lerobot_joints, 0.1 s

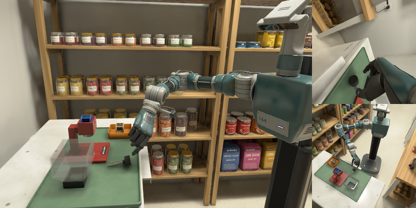R joints 81 64 -83 112 78 -42 -37, 575 -160 78, 54 -12 -83, 22 97 0, 31, tips 15 15 125, 15 79 126, 6 43 74, -10 41 66, -21 39 60. Torso joints 627. Base. Camera 776 532 470, -36 -88 -30, -93 38 2
{"j1.pos": 80.6, "j2.pos": 63.6, "j3.pos": -83.2, "j4.pos": 111.7, "j5.pos": 77.7, "j6.pos": -42.3, "j7.pos": -37.4, "grip.pos": 33, "thumb_x.pos": 14.5, "thumb_y.pos": 14.7, "thumb_z.pos": 124.6, "index_x.pos": 15.1, "index_y.pos": 78.8, "index_z.pos": 125.8, "middle_x.pos": 6.1, "middle_y.pos": 43.4, "middle_z.pos": 74.3, "ring_x.pos": -9.8, "ring_y.pos": 40.5, "ring_z.pos": 65.6, "little_x.pos": -21.4, "little_y.pos": 39.1, "little_z.pos": 59.8, "t1.pos": 626.6, "forward.pos": 0.0, "left.pos": 0.0, "turn_left.pos": 0.0}

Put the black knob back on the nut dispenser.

{"j1.pos": 79.9, "j2.pos": 63.4, "j3.pos": -83.5, "j4.pos": 112.5, "j5.pos": 76.2, "j6.pos": -41.9, "j7.pos": -35.6, "grip.pos": 37, "thumb_x.pos": 14.6, "thumb_y.pos": 11.8, "thumb_z.pos": 124.6, "index_x.pos": 15.1, "index_y.pos": 80.9, "index_z.pos": 125.8, "middle_x.pos": 6.0, "middle_y.pos": 43.6, "middle_z.pos": 73.8, "ring_x.pos": -9.8, "ring_y.pos": 40.5, "ring_z.pos": 65.7, "little_x.pos": -20.7, "little_y.pos": 38.9, "little_z.pos": 59.3, "t1.pos": 626.6, "forward.pos": -0.2, "left.pos": 0.1, "turn_left.pos": 0.0}
